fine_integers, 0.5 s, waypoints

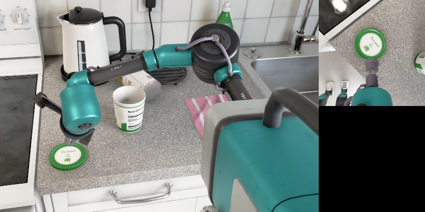R 540 -191 95, 49 -21 -85, 26 -89 37, 40. Camera 40 244 685, 41 -69 -60, -84 -54 5
54029,-19118,9477,27052,5072,6549,4000

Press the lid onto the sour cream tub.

54929,-19667,6880,27886,5102,5408,0
